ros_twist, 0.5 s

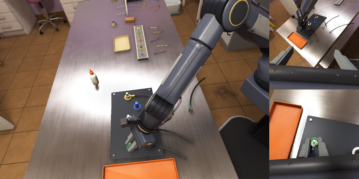R 681 -353 26, 51 -17 -84, -31 -95 0, 19. L 404 6 308, 28 -75 -60, -93 -6 -36, 110. Camera 764 -116 654, -33 -54 -78, -77 63 -11

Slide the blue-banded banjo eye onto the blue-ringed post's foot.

right_twist: {linear: {x: -0.001, y: -0.001, z: 0.067}, angular: {x: 0.00, y: 0.00, z: 0.00}}
right_gripper: {position: 0.000}
left_twist: {linear: {x: 0.000, y: 0.000, z: 0.000}, angular: {x: 0.00, y: 0.00, z: 0.00}}
left_gripper: {position: 0.110}
